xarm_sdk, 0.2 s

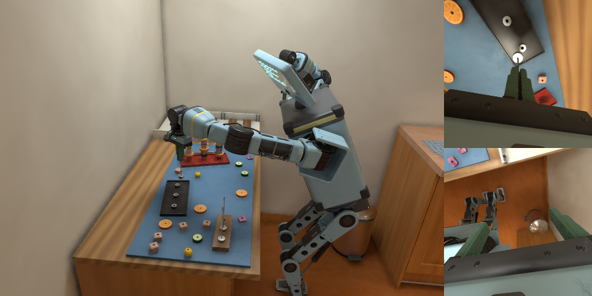R 157 -396 1195, 0 0 -100, 1 -100 0, 110. L 634 167 1050, 0 -1 -100, 80 -60 1, 3. Base. Camera 339 1461 1761, 8 -89 -45, -99 -10 2
right.set_servo_cartesian([157.4, -395.8, 1195.1, 179.9, -0.1, 0.3])
right.set_gripper_position(850)
left.set_servo_cartesian([634.3, 167.3, 1050.3, 179.5, 0.6, 53.4])
left.set_gripper_position(25)
base.move(0.0, 0.0, 0.0)

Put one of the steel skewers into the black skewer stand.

left.set_servo_cartesian([647.1, 170.5, 1037.6, 179.6, 0.6, 53.4])
left.set_gripper_position(0)
base.move(-0.1, -0.1, 0.0)
